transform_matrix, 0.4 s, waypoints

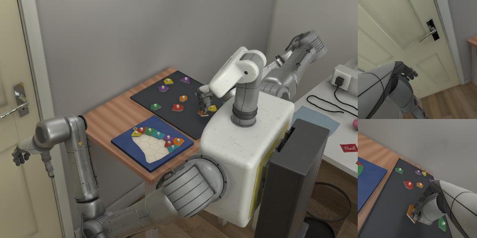R 416 -498 71, -1 0 -100, 84 -54 0, 1, tips 16 38 135, 17 63 136, 7 47 77, -11 44 68. L 635 225 224, 0 0 -100, -100 0 0, 104, tips 9 10 133, 25 -112 135, 6 -113 135, -11 -113 131. Base. Camera -297 971 1341, 38 -68 -63, -86 -51 3
right matrix: 0.538 0.843 -0.005 0.416 0.843 -0.538 -0.002 -0.498 -0.004 -0.003 -1.000 0.071; gripper: 0.001; thumb: 0.016 0.038 0.135; index: 0.017 0.063 0.136; middle: 0.007 0.047 0.077; ring: -0.011 0.044 0.068
left matrix: 0.000 -1.000 -0.003 0.635 -1.000 0.000 0.002 0.225 -0.002 0.003 -1.000 0.224; gripper: 0.104; thumb: 0.009 0.010 0.133; index: 0.025 -0.112 0.135; middle: 0.006 -0.113 0.135; ring: -0.011 -0.113 0.131
base: 0.000 0.000 0.000

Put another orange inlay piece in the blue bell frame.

right matrix: -0.064 0.998 -0.004 0.450 0.998 0.064 0.001 -0.446 0.001 -0.004 -1.000 0.073; gripper: 0.000; thumb: 0.017 0.042 0.134; index: 0.018 0.059 0.135
left matrix: 0.000 -1.000 -0.002 0.635 -1.000 0.000 0.001 0.226 -0.001 0.002 -1.000 0.224
